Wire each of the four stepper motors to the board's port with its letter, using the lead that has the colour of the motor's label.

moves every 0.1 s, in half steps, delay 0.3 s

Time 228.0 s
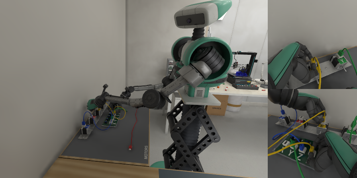C521 R464641490497579439400497501004t519533607i519559608m507545563r490543556l478542551e571599545 L431632493505578562599504487004t519467607i518441608m506455563r490457556l478458551e525581418

R502492500t500496500i500504500
R500484500t500498500 Lt499486491i503515490l500499499
R500478500500502500500t499499500i499503500m500499505r500499502l500498504 Lt500483490i503517489
R500472498m500498507r500498506l500499503 Lt501481488i504519487
R500472498500502500500m500498508r500499504l501498506 Lt501479486i504521485l501501501
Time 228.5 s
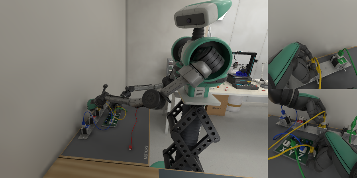C521 R465641490497579439400498501010t519529606i519563608m507545563r490543556l478542551e571599545 L431632493505578562599504487004t518467607i519441609m506455562r490457555l478458551e525581418

R500482500m500500506r500499503 L500500500t502477484i505523483m500500501
R500494500t499501500m500501504r500500502l500500503 Lt501480487i504520486m501500500
Rl500500502 Lt501481488i504519487
Rr500500502 Lt500485491i503516490m500500499l500499499
Rt500503500i500497500m500500501r500499504l501499502 Lt500490495i502511494
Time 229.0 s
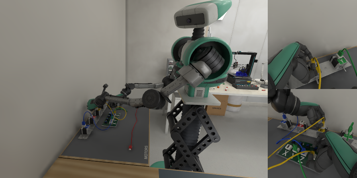C521 R465635490497579439400498502011t518528606i518566608m507543571r490541561l478539556e571599546 L431632493505578562599504487004t518467607i518440608m506455562r490456555l478458551e525581418

R504500499t500505500i500495500 Lt500497498i501504498l501500500
R508502498i500495500 Lt500501500i500499500m500500501l500501501
Ri501494500 Lt500501500
L500502500t500502500i499498500
R500500500t500501500 Lt500503500i500498500
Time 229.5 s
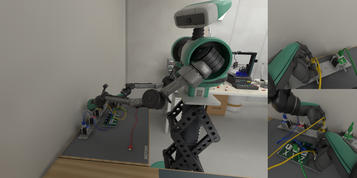C521 R465635489497579439400498502006t518532607i518562608m507544574r490540566l479539559e572599546 L431632493505578562599504487005t518467607i519441608m506455562r490456555l478458550e525581418

R500504500t500502500 Lt500505501i499494500m500501502r500501501l501500501
R500508500t500502500 Lt499504500i499496500m500501505r500503503l500500503
R500508498t500499499i500498499 L500500500t500501499i499497499m500501506r500503507l501501503
R500508498t500502498i500495498m500500499r500501498l500501499 Lt500499499i500500499m500500506r500501504l501502506
R498510500t501505496i501492496m500500497r500500497l501500497 Lm500500506r500500503
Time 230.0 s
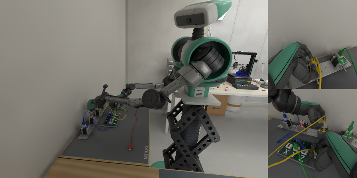C521 R466636489497579439400498502000t517535607i519557608m507544574r490540566l479539560e572599546 L431632493505578562599504487012t518472607i518435609m507455564r490457556l478459551e525581418

R498512500t501508496i501492496l501500497 Lm500501505r500500502l500500503
R498514500t501508497i501494498m500500497r500500497l501501497 Ll500500502
R500516502i501495499m500500497r500500497l501501497 Lr500500502
R502520501501500498500m500500497 Lm500500501r500500502
R502524501i501495499m500500497r500500497l500500498 Lr500500502l501500501
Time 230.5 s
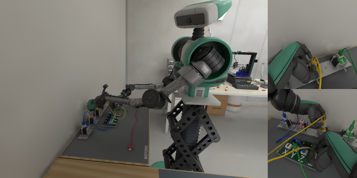C521 R465637489496579439400497502000t518537604i520551604m507544571r490540563l479539557e572599545 L431632493505578562599504487011t518472606i518434608m507456573r490459562l478460558e525581418

R502526501m500500497l500500498 Lr500500502
R502528501m500500497r500501497l500500498
R501530504t500507498m500500497l500501498
R501530504m500500497r500501498
Rm500501498
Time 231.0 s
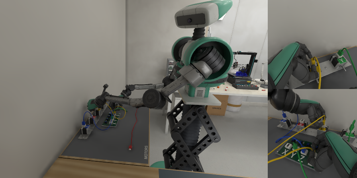C521 R465637489496579439400497502000t519538604i521550604m507544567r490540559l479540553e571599545 L432632493505578562599504487011t518471606i518434608m507457574r490459565l479461559e525581418

Rr500501499l500501499
Rm500501499
Rr500501499
Rr499501499
L494504501
Rr500501499
L495504503
hold
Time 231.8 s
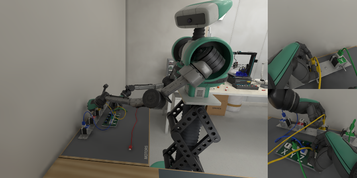C521 R465638489496579439400497503000t519538604i521550604m507545563r490542556l478542551e571599545 L432632493505578562599504487011t518471606i518434608m507457574r490459565l479461559e525581418

L496502501
hold
R502518501
R502508501
R502498501
R502494501i500494498
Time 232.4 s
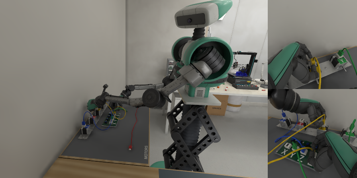C521 R465638489496579439400497503000t519538604i521550604m507545563r490543556l478542551e571599545 L431632493505578562599504487011t518471606i518434608m507457574r490459565l479461559e525581419

R502492501t500508496
Rt499505498i499495499
hold
Rt499506497i499495498
Rt500508496i501493496
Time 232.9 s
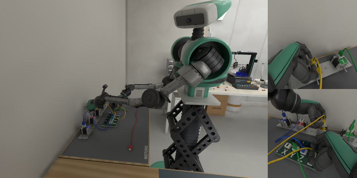C521 R465637489497580439400498502000t519538606i522551606m507545563r490543556l478542551e572599545 L431633493505578562599504487011t518472606i518434608m507457574r490459565l479461559e525581419

Rt501509495i502492495
R502498500t500506496i501495497m500500501r500500501l500500501
Rt500499499i499504499m500499506r500499504l501499503
Rt499492501i498512500m499499509r500498508l501498507
Rt499490500i497514500m499498508r500498505l500498505
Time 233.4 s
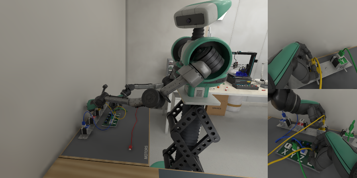C521 R465637489497579439400498502000t518539607i520551607m507545563r490543556l478542551e572599545 L431633493505578562599504487011t518472606i518434608m507457574r490459565l479461559e525581419

Rt500490501i498511501m500500506l500499503
Rt500495500i499505501m500500502r500500502l500500502
Rt500499499i500501500m500501502
Rm500500501
Rt500501500r500500502l500500501
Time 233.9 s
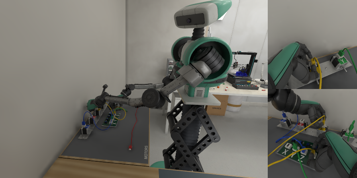C521 R465637489497579439400498502009t517530607i518565607m506543572r490541562l478539557e572599545 L431633493505578562599504487011t518472606i518434608m507457574r490459565l479461559e525581419

R500500500
hold
Rl501500501
R502492508 L500488490
R502478518 L499474478
R505462532502500500500 L501456461
R509448539504500499500 L505444452
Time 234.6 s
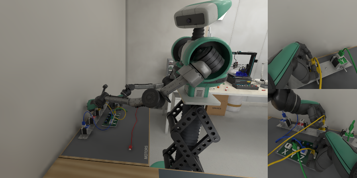C521 R465637489497579439400498502011t518529607i518566608m506543574r490541566l478539559e572599545 L431633493505578562599504487011t518472606i518434608m507457574r490459565l479461559e525581419

R516436541514500499500 L515434441492500502500
R521428538524500498500 L528430436482500502500
R525432537533500499500 L543440430472500503500e514500419
R529442534534502498500 L556456425467500501500
R533456533534502496500 L563478426464500502500
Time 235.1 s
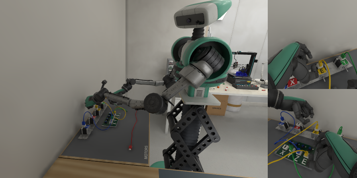C521 R467626497497582443400498503011t518529607i518566608m506543574r490541566l479539560e573597552 L432621483505580560599504487011t518472606i518434608m507457574r490459565l479461559e527583407

R535466535534500496500 L562490430464500502500
R537478536534500496500 L561500436461500501500
R539486534534500496500 L558502439461500501500
R540494532536500496500 L554502442462500503500
R538498532536500498500 L553502444462500503500
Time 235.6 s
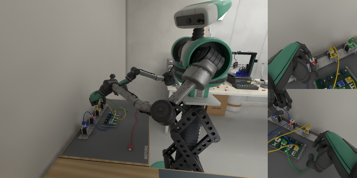C521 R475613508498595469400499504011t518529607i518566608m506543574r490541566l479539560e573593560 L446612463501594535599504487011t518472606i518434608m507457574r490459565l479461559e533584388

R538502530534502498500 L553504444462498503500
R538502530534502496500 L553504446461498501500
R539504528534500496500 L551504447461500501500
R537504528534500496500 L551504447462500503500
R538504530534502496500e502484518 L551506447462498503500
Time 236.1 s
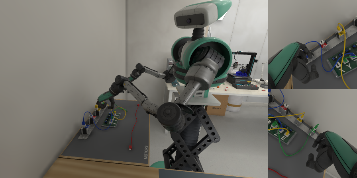C521 R485612518499600500400499505011t518529607i518566608m506543574r490541566l479539560e575590566 L460612447498600502599502488011t518472606i518434608m507457574r490459565l479461559e538582377

R538504530534502496500 L551506447464498502500
R538504530534500498500 L553506444461498501500
R540506532534500498500 L555506444461498501500
R540510532536500496500 L554506442462498503500
R540516532536502496500 L556508440462500503500
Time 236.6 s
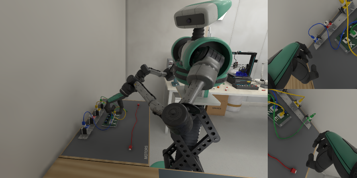C521 R495613526502595530400500507011t518529607i518566608m506543574r490541566l479539560e576586570 L473613432495595470599502489011t518472606i518434608m507457574r490459565l479461559e542579370

R537528528534502496500 L560518439462498503500
R537542524534502498500 L562534440462498503500e523490476
R530556515534500498500 L555556454466498502500
R524568507534500496500 L543574473469498501500
R514570499528502497500 L531582491473498500500
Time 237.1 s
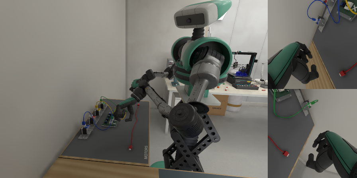C521 R505616536505581558400500508011t518529607i518566608m506543574r490541566l479539560e579584573 L488615416493580440599501490011t518472606i518434608m507457574r490459565l479461559e548576363

R505566495522502499500 L517574502480500501500
R503554493514500499500 L510560506
R503542495508500498500 L507546504496500501500
R501524498 L507528503
R501510498
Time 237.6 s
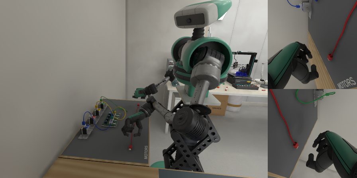C521 R511632538507563578400500509011t518529607i518566608m506543574r490541566l479539560e580589567 L498632408493561421600500491011t518472606i518434608m507457574r490459565l479461559e551581366

hold
R500500500
hold
hold
hold
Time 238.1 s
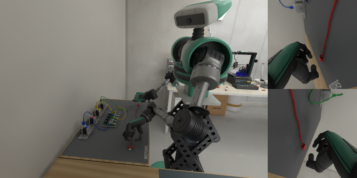C521 R511638537508560580400500509011t518529607i518566608m506543574r490541566l479539560e580591565 L499638409493560420600500491011t518472606i518434608m507457574r490459565l479461559e552584368

L502496500
hold
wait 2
R495512505500496500500 L494512493
R490524511500494502500 L489524486502502500500
R490532511500494502500e497496507 L489534486
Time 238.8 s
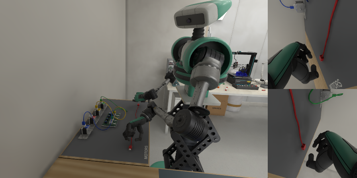C521 R511638538508560580400500509011t518529607i518566608m506543574r490541566l479539560e580591565 L499638409493560420600500491011t518472606i518434608m507457574r490459565l479461559e552584368

R493534506498496500500t500502499i500497500 L492538492t500497500i500503500
R497528503t500505499i500495500 L495532497t500495500i500505500
R502520500t500504500 L498522499e497500503
R502510500t500503500i501495500 Li501505500
Ri500499500 Li500501500
